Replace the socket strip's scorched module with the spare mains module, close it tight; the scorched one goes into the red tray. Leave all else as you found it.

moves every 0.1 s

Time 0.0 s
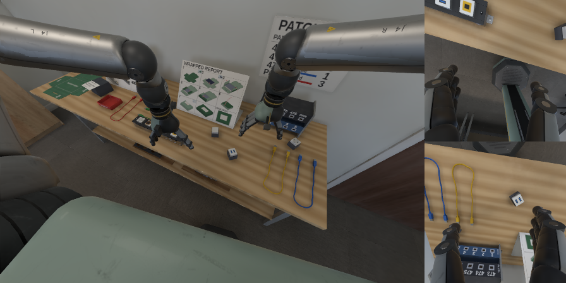C552 R546606344499600500404499526126t500425645i523574647m500574647r477574647e592512289 L459612335500600500597500474126t500576645i523426647m500426647r477426647e393516314 E515552

R501499499 L501499499
E490499
E465497
E434494
E412492
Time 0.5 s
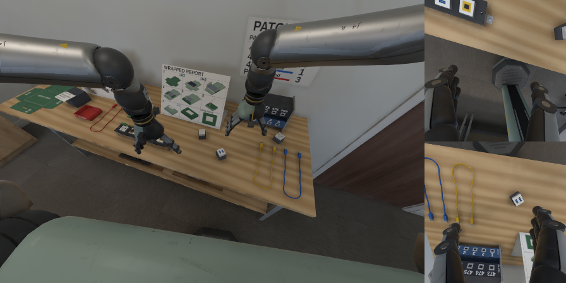C551 R527606351500600500400500510126t500425645i523574647m500574647r477574647e581512304 L442612327500600500600500491126t500576645i523426647m500426647r477426647e380516295 E505552

E411492
E430494
hold
hold
hold
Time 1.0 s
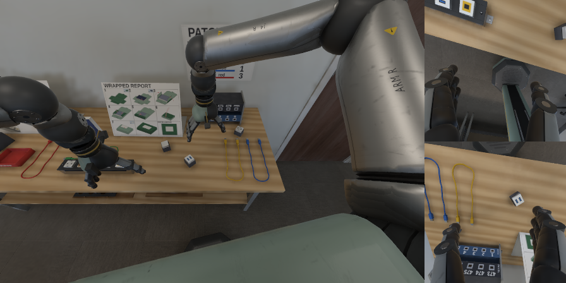C550 R492607354500600500402500481126t500425645i523574647m500574647r477574647e557512325 L417613307500600500598500519126t500576645i523426647m500426647r477426647e367516259 E488550

hold
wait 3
B500502500
B502507500
B504515499
B506524499
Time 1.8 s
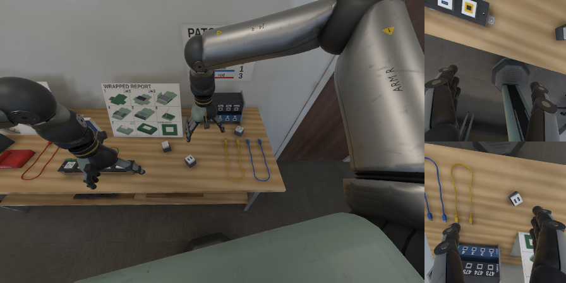C550 R491607354499600500402499480126t500425645i523574647m500574647r477574647e555513325 L417612306500600500598501520126t500576645i523426647m500426647r477426647e365516259 E488550

R497500499 B508532499
B509539498
B511546498
L500499498 B512552498
B513556497
